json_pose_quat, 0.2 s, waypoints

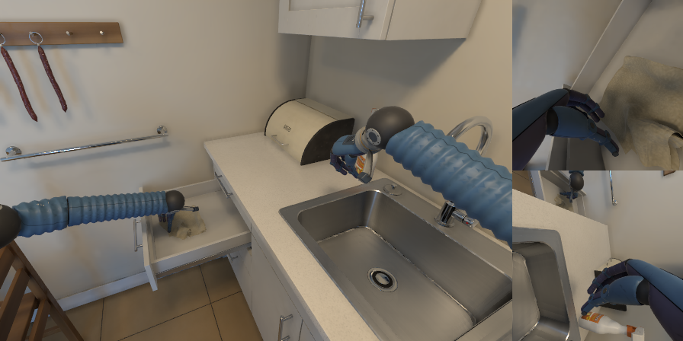R 910 -205 1087, 47 -24 -85, 45 89 0, 18, tips 15 25 144, 23 58 142, 6 58 142, -11 58 138. L 888 508 665, -12 22 -97, -67 -74 -8, 52, tips 15 -8 144, 23 -74 142, 6 -75 142, -11 -75 138. Camera 241 -167 1457, 80 31 -51, 36 -93 0
{"right": {"position": [0.910, -0.205, 1.087], "rotation": [0.269, 0.223, 0.935, -0.066], "gripper": 0.018, "thumb": [0.015, 0.025, 0.144], "index": [0.023, 0.058, 0.142], "middle": [0.006, 0.058, 0.142], "ring": [-0.011, 0.058, 0.138]}, "left": {"position": [0.888, 0.508, 0.665], "rotation": [0.081, -0.928, 0.352, 0.093], "gripper": 0.052, "thumb": [0.015, -0.008, 0.144], "index": [0.023, -0.074, 0.142], "middle": [0.006, -0.075, 0.142], "ring": [-0.011, -0.075, 0.138]}}

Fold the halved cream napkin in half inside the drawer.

{"right": {"position": [0.909, -0.205, 1.087], "thumb": [0.014, 0.025, 0.144], "index": [0.023, 0.059, 0.142], "ring": [-0.011, 0.058, 0.137]}, "left": {"position": [0.888, 0.510, 0.655], "rotation": [0.070, -0.931, 0.345, 0.095], "thumb": [0.015, -0.009, 0.144], "index": [0.023, -0.075, 0.142]}}
